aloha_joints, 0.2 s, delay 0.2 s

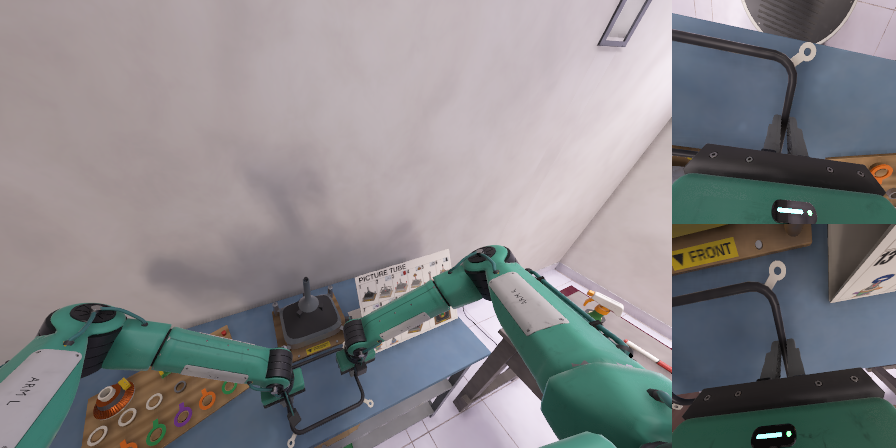R joints 72 29 -124 100 -119 53 -104, 454 -143 54, 0 -1 -100, 17 -99 1, 10. L joints 72 20 -125 101 -121 56 -74, 417 72 54, 1 0 -100, -16 99 0, 10. Torso joints 833. Base. Head -12 34. Camera 143 -18 862, 81 -17 -57, -20 -98 0
[1.248, 0.350, -2.182, 1.768, -2.110, 0.976, -1.288, 0.09, 1.264, 0.507, -2.167, 1.748, -2.071, 0.932, -1.809, 0.09, 0.833, 0.000, 0.000, 0.000, -0.204, 0.599]

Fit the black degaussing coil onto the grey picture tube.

[1.420, 0.409, -2.129, 1.973, -1.990, 1.078, -1.266, 0.00, 1.433, 0.583, -2.124, 1.950, -1.961, 1.051, -1.800, 0.00, 0.833, 0.000, 0.000, 0.000, -0.204, 0.599]
